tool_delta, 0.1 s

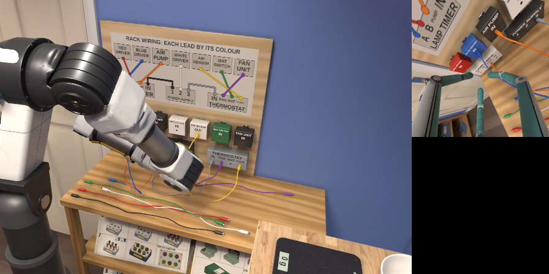R -327 644 1179, -1 65 76, 3 76 -65, 42, tips 0 -27 199, 24 14 200, -24 14 200. Base. Camera 1629, 2 50 87, 100 -4 0

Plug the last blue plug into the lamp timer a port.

R477519496499477481500t500500500i501500500m499500500 B500500500
